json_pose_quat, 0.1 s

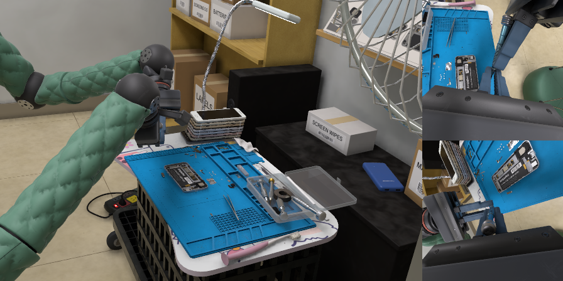R 669 38 125, 18 65 -74, 0 -75 -66, 10. L 677 63 108, 0 -71 -71, -100 -1 0, 9. Base. Camera 645 -1005 618, 14 89 -43, 99 -12 6
{"right": {"position": [0.669, 0.038, 0.125], "rotation": [0.354, -0.931, 0.033, -0.084], "gripper": 0.010}, "left": {"position": [0.677, 0.063, 0.108], "rotation": [0.272, 0.655, -0.651, 0.271], "gripper": 0.009}, "base": [0.000, 0.000, 0.000]}

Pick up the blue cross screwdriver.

{"right": {"position": [0.668, 0.037, 0.125], "rotation": [0.353, -0.931, 0.033, -0.084], "gripper": 0.000}, "left": {"position": [0.678, 0.063, 0.109], "rotation": [0.272, 0.655, -0.650, 0.272], "gripper": 0.026}}
